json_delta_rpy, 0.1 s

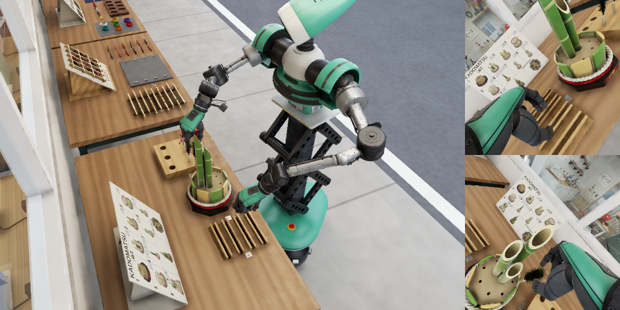R 581 1 284, -1 1 -100, 99 16 -1, 20, tips 15 22 124, 15 70 125, 7 44 63, -10 43 56, -22 41 51. L 527 289 126, 1 0 -100, -86 51 -1, 37, tips 15 -21 124, 24 -73 125, 7 -72 125, -10 -40 66, -21 -39 60. Base. Camera 1095 1007 1241, -42 -61 -67, -82 57 0

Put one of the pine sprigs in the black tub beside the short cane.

{"right": {"position": {"x": -0.5, "y": 2.3, "z": -5.7}, "rotation": {"roll": -0.2, "pitch": 0.1, "yaw": 0.0}, "grip": 0.05}}
